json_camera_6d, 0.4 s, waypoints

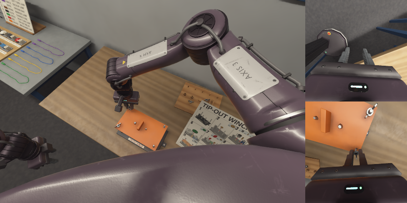R -120 27 707, 0 50 87, -99 -9 5, 16. L -450 248 612, 0 50 87, -48 -76 44, 41. Base. Head -10 60. Camera 1615, 0 -50 -87
{"right": {"position": [-0.120, 0.027, 0.707], "rotation": [-0.108, 0.862, -0.495, -0.994, -0.094, 0.053], "gripper": 0.016}, "left": {"position": [-0.450, 0.248, 0.612], "rotation": [-0.879, 0.415, -0.235, -0.477, -0.763, 0.437], "gripper": 0.041}, "base": [0.000, 0.000, 0.000], "head": [-0.174, 1.047]}

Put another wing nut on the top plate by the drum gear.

{"right": {"position": [-0.120, 0.031, 0.714], "rotation": [-0.108, 0.862, -0.496, -0.994, -0.094, 0.054], "gripper": 0.000}, "left": {"position": [-0.450, 0.248, 0.612], "rotation": [-0.879, 0.414, -0.236, -0.477, -0.763, 0.436], "gripper": 0.041}, "base": [0.000, 0.000, 0.000], "head": [-0.174, 1.047]}
